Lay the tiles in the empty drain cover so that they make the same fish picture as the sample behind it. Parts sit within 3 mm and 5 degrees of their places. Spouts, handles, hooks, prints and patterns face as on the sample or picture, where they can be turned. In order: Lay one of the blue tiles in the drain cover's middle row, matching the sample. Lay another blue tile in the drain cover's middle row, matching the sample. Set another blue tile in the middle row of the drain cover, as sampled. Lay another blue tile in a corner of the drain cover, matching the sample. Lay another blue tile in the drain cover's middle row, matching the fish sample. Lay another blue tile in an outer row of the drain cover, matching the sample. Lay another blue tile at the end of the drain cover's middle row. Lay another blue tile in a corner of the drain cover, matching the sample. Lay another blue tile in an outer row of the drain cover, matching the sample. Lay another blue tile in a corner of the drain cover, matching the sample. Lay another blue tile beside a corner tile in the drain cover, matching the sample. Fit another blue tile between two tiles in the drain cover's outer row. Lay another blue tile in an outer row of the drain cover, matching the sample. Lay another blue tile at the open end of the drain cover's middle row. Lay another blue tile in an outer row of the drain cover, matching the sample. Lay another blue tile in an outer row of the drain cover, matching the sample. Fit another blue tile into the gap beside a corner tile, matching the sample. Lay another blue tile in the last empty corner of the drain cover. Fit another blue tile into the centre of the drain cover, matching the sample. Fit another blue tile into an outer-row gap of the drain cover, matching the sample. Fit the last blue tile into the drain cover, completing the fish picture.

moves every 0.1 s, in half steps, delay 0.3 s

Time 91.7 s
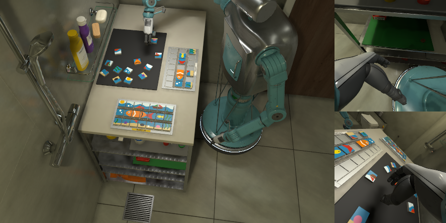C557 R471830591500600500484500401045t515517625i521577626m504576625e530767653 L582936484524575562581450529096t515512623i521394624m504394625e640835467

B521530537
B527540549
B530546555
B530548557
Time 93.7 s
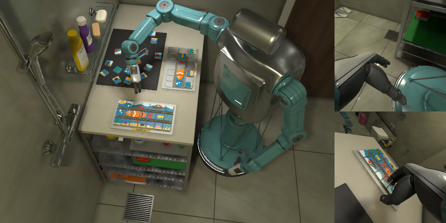C557 R458830503500600500514500401045t515517625i521577626m504576625e496767579 L596936434504575566569450552096t515512623i521394624m504394625e655835435

R467496523500538500500
R468500525500538500500
R469504524500538500500
R469504524500540500500
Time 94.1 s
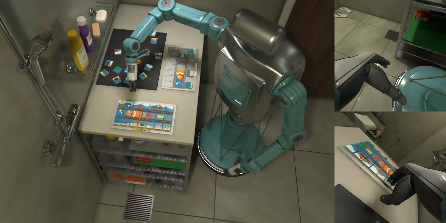C557 R453831506500600500488500401045t515517625i521577626m504576625e498767583 L596936434504575566569450552096t515512623i521394624m504394625e655835435

R469504524501540502500
R469504524501540502500
R469504524498538501500
R467504523498538501500
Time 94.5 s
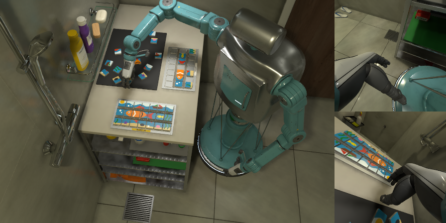C557 R446832511500600500460500408045t515517625i521577626m504576625e500766585 L596936434504575566569450552096t515512623i521394624m504394625e655835435

R468506525500540500500
R469504524500540500500
R469504524500540500500
R469504524500538500500e495494494
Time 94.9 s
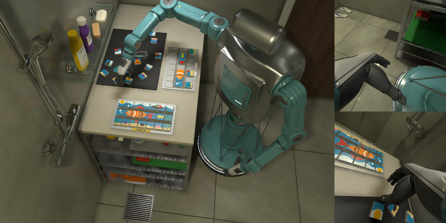C557 R439833517500600500436500423045t515517625i521577626m504576625e501766587 L596936434504575566569450553096t515512623i521394624m504394625e655835435

R469506522500538500500
R469504522500540500500
R469504524502540499500
R468504525500540500500
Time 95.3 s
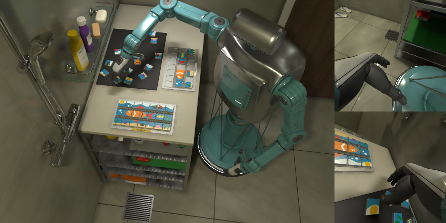C557 R433834522500600500417500444045t515517625i521577626m504576625e501766587 L596936434504575566569450553096t515512623i521394624m504394625e655835435

R467504523501538502500
R469504524501538502500
R469504524500540500500
R469504524500540500500
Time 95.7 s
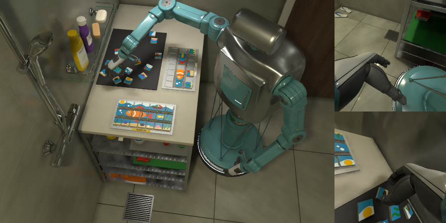C557 R426835527500600500404500470045t515517625i521577626m504576625e499766584 L596936434504575566569450552096t515512623i521394624m504394625e655835435

R469504522500540500500
R469504522500538500500
R468504525500538500500e482498469
R468504525503538501500
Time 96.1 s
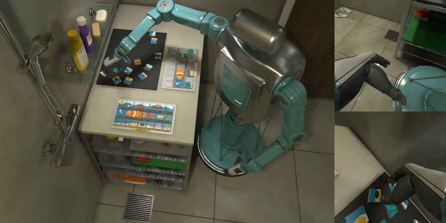C557 R419835532500600500400500499045t515517625i521577626m504576625e496767580 L596936434504575566569450552096t515512623i521394624m504394625e655835435

R469504522501540502500
R469508524500540500500
R469516524500538500500
R470526521502538499500
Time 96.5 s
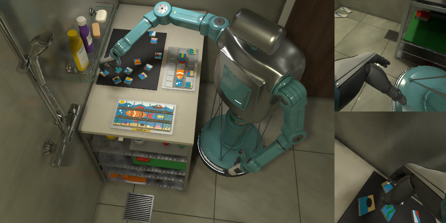C557 R412836537500600500404500527045t515517625i521577626m504576625e493767574 L596936434504575566569450553096t515512623i521394624m504394625e655835435

R476528519503536501500
R480524514501532502500
R488514508501520502500
hold
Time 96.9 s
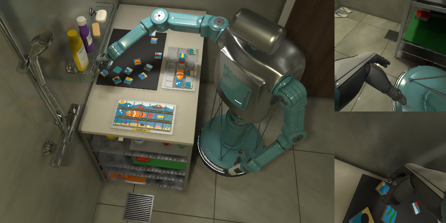C557 R406840541501600500415501553045t515517625i521577626m504576625e489770564 L596936434504575566569450553096t515512623i521394624m504394625e655835435

R500500500500500500500
hold
hold
R498510501t500498500i500501500m500502500
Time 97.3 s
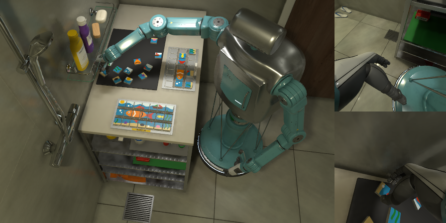C557 R404843543500600500422500563045t515517625i521577626m504576625e488773557 L596936434504575566569450552096t515512623i521394624m504394625e655835435

R498520501
R498524501
R500522500
R500512500
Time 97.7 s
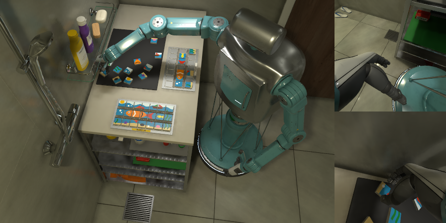C557 R404844543500600500422500563046t515516625i521577626m504577625e488773557 L596936434504575566569450552096t515512623i521394624m504394625e655835435

hold
hold
R500504500t500504500i500496500m500497500
Rt500506500i500494500m500495500
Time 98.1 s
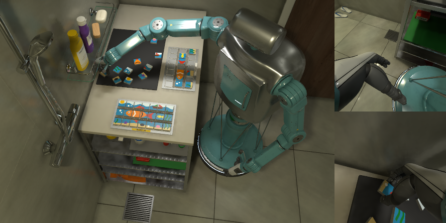C557 R404847543500600500422500563048t515515625i521578626m504578625e488776555 L596936434504575566569450552096t515512623i521394624m504394625e655835435

Ri500494500m500495500
R500496500t500505500i500493500m500495500
R500480500t500500499i500498500m500495500
R503464501500498500500t500504499i500497499m500499499
R519458506500488500500t501509498i500495498m500499499e508464554
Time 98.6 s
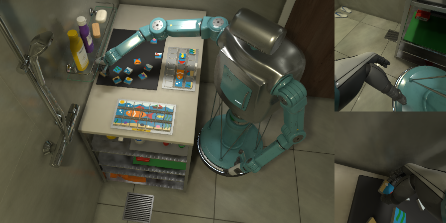C557 R404848543500600500422500563039t515520625i521573626m504574625e488776555 L596936434504575566569450552096t515512623i521394624m504394625e655835435

R538462515500474500500t501513498i500493498e521460588
R562472523500464500500m501498499e537468611
R579482524499462498500e551476613
R586492525499460498500t501510498m500497499
